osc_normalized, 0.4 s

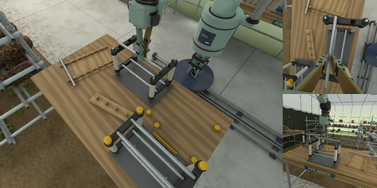R 845 -59 272, 14 5 -99, -99 0 -14, 14. Camera 1248 312 777, -39 -36 -85, -69 72 1

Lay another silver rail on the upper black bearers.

[0.000, 0.003, -0.039, 0.000, 0.000, 0.000, 1.00]
